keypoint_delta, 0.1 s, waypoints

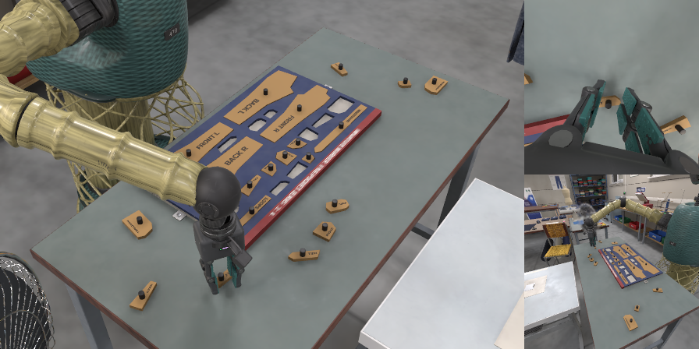R -82 960 689, 0 100 0, -94 0 -35, 32. Base. Camera 996, 0 71 71, 100 1 0

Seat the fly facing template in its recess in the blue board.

R500516500500500500500500500 B500500500
